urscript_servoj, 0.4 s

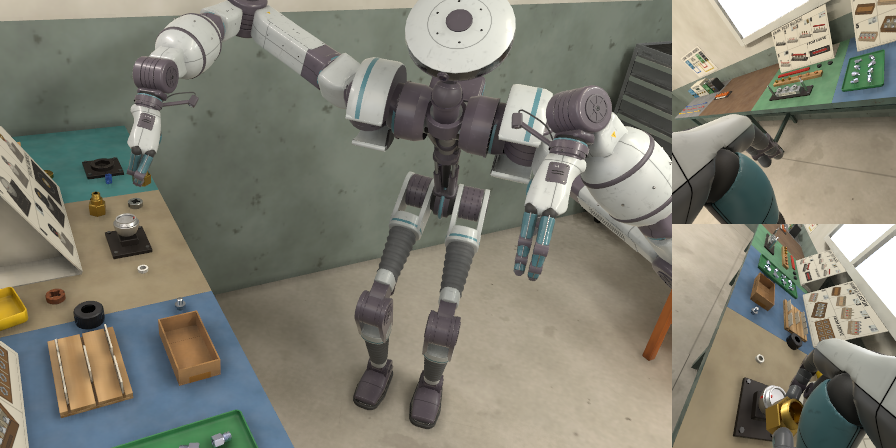R joints 88 118 -58 117 107 -41 -28, 511 -643 939, 10 -22 -97, 91 41 1, 18, tips 25 31 133, 26 84 135, 9 56 79. L joints 104 52 -28 129 69 -115 53, 619 256 1081, 0 0 -100, -100 0 0, 119, tips 21 14 152, 30 -130 154, 6 -130 154. Torso joints 280. Base. Camera 1646 207 1675, -82 -25 -52, -34 94 8
servoj([1.5415, 2.0653, -1.0116, 2.0506, 1.8734, -0.7132, -0.4805]) # right
rq_move(217) # right
set_thumb([0.025, 0.031, 0.133]) # right
set_index([0.026, 0.084, 0.135]) # right
set_middle([0.009, 0.056, 0.079]) # right
servoj([1.8076, 0.9160, -0.4935, 2.2495, 1.1961, -2.0082, 0.9256]) # left
rq_move(0) # left
set_thumb([0.021, 0.014, 0.152]) # left
set_index([0.030, -0.130, 0.154]) # left
set_middle([0.006, -0.130, 0.154]) # left
set_torso([0.280])
set_base([0.000, 0.000, 0.0000])

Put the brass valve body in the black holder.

servoj([1.6640, 2.1484, -1.1643, 1.9360, 2.0458, -0.7618, -0.7643]) # right
rq_move(249) # right
set_thumb([0.025, 0.043, 0.129]) # right
set_index([0.028, 0.072, 0.130]) # right
servoj([1.8083, 0.9159, -0.4945, 2.2495, 1.1953, -2.0093, 0.9252]) # left
